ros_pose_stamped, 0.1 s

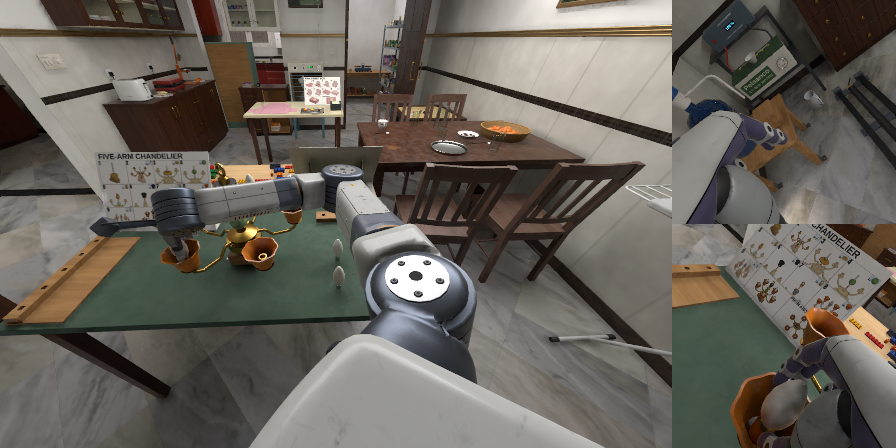R 617 -242 969, 23 13 -97, 86 -50 13, 43, tips 15 18 124, 24 76 126, 6 76 125, -10 41 64, -22 40 57. L 449 551 1076, 8 4 -100, -86 -50 -9, 96, tips 15 10 124, 24 -101 126, 6 -104 125, -10 -40 66, -22 -39 59. Base. Head -63 40. Camera 89 -75 1374, 35 -68 -64, -89 -46 0
right_pose: {position: {x: 0.6168, y: -0.2425, z: 0.9687}, orientation: {x: 0.856, y: 0.500, z: 0.131, w: 0.001}}
right_gripper: {position: 0.0432}
right_thumb: {thumb_x: 0.0151, thumb_y: 0.0179, thumb_z: 0.1241}
right_index: {index_x: 0.0240, index_y: 0.0763, index_z: 0.1255}
right_middle: {middle_x: 0.0065, middle_y: 0.0759, middle_z: 0.1250}
right_ring: {ring_x: -0.0100, ring_y: 0.0412, ring_z: 0.0642}
right_little: {little_x: -0.0221, little_y: 0.0398, little_z: 0.0571}
left_pose: {position: {x: 0.4489, y: 0.5514, z: 1.0763}, orientation: {x: -0.867, y: 0.497, z: -0.025, w: 0.036}}
left_gripper: {position: 0.0960}
left_thumb: {thumb_x: 0.0149, thumb_y: 0.0104, thumb_z: 0.1235}
left_index: {index_x: 0.0237, index_y: -0.1009, index_z: 0.1259}
left_middle: {middle_x: 0.0062, middle_y: -0.1041, middle_z: 0.1250}
left_ring: {ring_x: -0.0099, ring_y: -0.0401, ring_z: 0.0658}
left_little: {little_x: -0.0216, little_y: -0.0394, little_z: 0.0593}
base: {forward: 0.0000, left: 0.0000, turn_left: 0.000}
head: {pan: -1.093, tilt: 0.693}

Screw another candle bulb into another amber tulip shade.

right_pose: {position: {x: 0.6161, y: -0.2443, z: 0.9687}, orientation: {x: 0.743, y: 0.657, z: 0.125, w: -0.029}}
right_gripper: {position: 0.0433}
right_thumb: {thumb_x: 0.0148, thumb_y: 0.0176, thumb_z: 0.1242}
right_index: {index_x: 0.0240, index_y: 0.0761, index_z: 0.1255}
right_middle: {middle_x: 0.0064, middle_y: 0.0757, middle_z: 0.1250}
right_ring: {ring_x: -0.0100, ring_y: 0.0409, ring_z: 0.0644}
right_little: {little_x: -0.0211, little_y: 0.0398, little_z: 0.0588}
left_pose: {position: {x: 0.4487, y: 0.5510, z: 1.0766}, orientation: {x: -0.867, y: 0.497, z: -0.024, w: 0.037}}
left_thumb: {thumb_x: 0.0150, thumb_y: 0.0106, thumb_z: 0.1235}
left_index: {index_x: 0.0239, index_y: -0.1041, index_z: 0.1247}
left_middle: {middle_x: 0.0062, middle_y: -0.1044, middle_z: 0.1254}
left_ring: {ring_x: -0.0099, ring_y: -0.0400, ring_z: 0.0657}
left_little: {little_x: -0.0213, little_y: -0.0394, little_z: 0.0594}
base: {forward: 0.0000, left: 0.0001, turn_left: 0.000}
head: {pan: -1.092, tilt: 0.693}
